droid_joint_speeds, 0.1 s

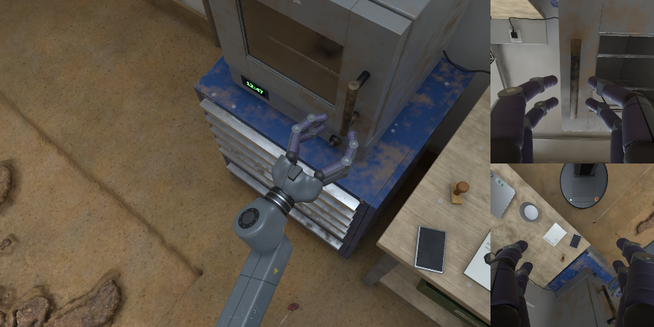R joints -13 135 28 123 -48 74 134, 425 -155 462, 0 0 -100, 0 100 0, 151, tips 22 -87 176, 22 87 176, -22 87 176, -22 -87 176. L joints 19 37 -41 87 -18 18 -33, 769 79 267, 70 -71 0, 71 70 0, 52, tips 22 36 176, 22 -35 176, -22 -35 176, -22 35 176. Torso joints 844. Camera 369 211 1067, 41 8 -91, -9 -99 -12

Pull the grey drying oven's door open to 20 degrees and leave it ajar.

[0.00, 0.00, 0.00, 0.00, 0.00, 0.00, 0.00, 0.00, 0.000, 0.000, 0.000, 0.000, 0.000, 0.000, 0.000, 0.000, 0.000, 0.000, 0.000, 0.000, 0.24, -0.18, -0.14, -0.26, -0.02, -0.01, 0.01, 0.72, 0.000, -0.045, -0.010, 0.000, 0.065, -0.015, 0.000, 0.065, -0.015, 0.000, -0.065, -0.015, 0.000]
